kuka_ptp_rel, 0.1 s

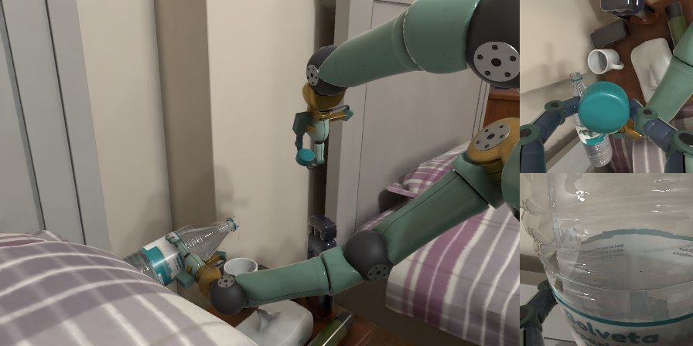R joints 57 6 -16 42 94 55 92, 647 -302 198, 66 -75 8, -8 -18 -98, 77, tips 0 -30 99, 0 58 89. L joints 152 -15 -119 74 -23 45 174, 398 -232 410, 10 -49 -87, -34 80 -49, 24, tips 0 16 96, 0 -19 96. Torso joints 130. Camera 504 416 605, -4 -95 -32, -100 4 0

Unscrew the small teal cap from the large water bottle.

R: PTP_REL {A1 0.25, A2 -0.04, A3 -0.13, A4 -0.53, A5 -0.30, A6 0.16, A7 0.64}
R: GRIP(62.3)
L: GRIP(9.8)
